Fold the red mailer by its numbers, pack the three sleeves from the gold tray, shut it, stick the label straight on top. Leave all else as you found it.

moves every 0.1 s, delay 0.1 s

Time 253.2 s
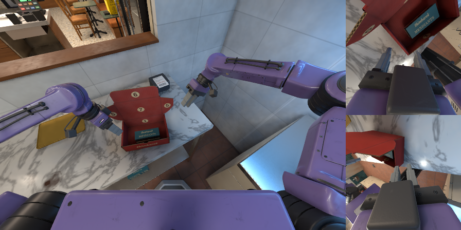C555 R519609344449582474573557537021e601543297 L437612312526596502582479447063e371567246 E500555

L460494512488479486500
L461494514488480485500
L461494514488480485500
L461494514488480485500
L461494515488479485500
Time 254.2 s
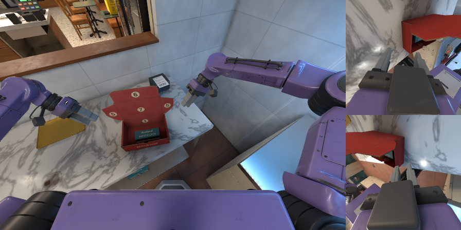C555 R519609344449582474573557537021e601543297 L413609321557582497582442496063e371576240 E500555

hold
hold
hold
R501500501 L502500502 B499500501
R502500502 L502500504500501500500 B498500504
R504500504500501500500 L503500506 B496500507
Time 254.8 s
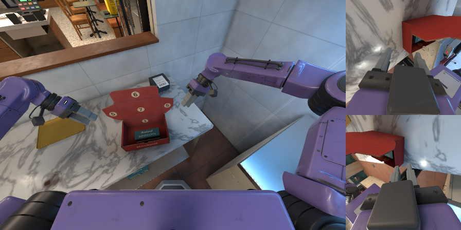C555 R519609345449582474573557537021e601543297 L413609321557582496582443496063e371575241 E500555

R504500505 L503499509 B494500511
R506500507500502500500 L505500512500501500500 B492500514
R508499508500502500500 L506500516500502500500 B491500516
R511499510500503500500 L509500520500503500500 B490500518
R515500512500503500500 L512499524501503500500 B489500520
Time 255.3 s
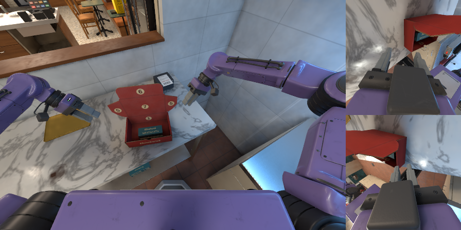C555 R522608348448582475574557535021e602544297 L415609327557582495582443494063e371567247 E500555

R518500513500504500500 L515500528501504500500 B488500522
R520500513500504500500 L517499530501504500500 B487500523
R522500513500505500500 L519500532500505500500 B486500524
R524500513500505500500 L522500534500505500500 B486500526
R526500514500506500500 L524500535500505500500 B486500526
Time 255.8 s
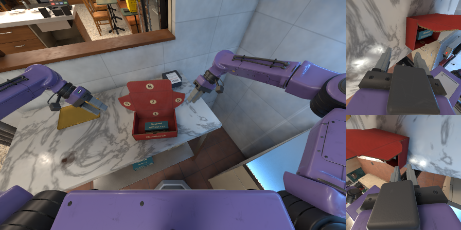C555 R529609352447582477576558531021e603545296 L420609337557582492581443489063e375553260 E500555

R527500513500506500500 L525500536501505500500 B486500526
R528500512500506500500 L527500536501506500500 B486500525
R529500510500506500500 L528500535501506500500 B486500524
R529500509500507500500 L529500533501506500500 B487500522
R529500508500507500500 L529500532500506500500 B488500521
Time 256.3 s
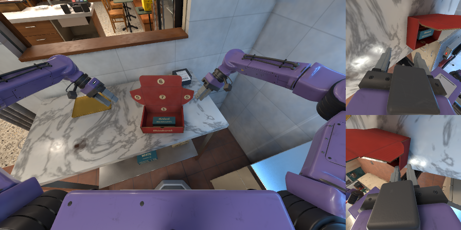C555 R539609357445582482578558525021e607546294 L430609350556582488580443483063e386546276 E500555

R528500507500506500500 L528500529500506500500 B489500520
R527500506500505500500e513504491 L527500527500506500500 B490500517
R525500504500505500500e513504491 L525500524501505500500 B492500514
R523499502500505500500e513504491 L524500520501505500500 B494500511
R521500501500504500500 L521500517 B495500509
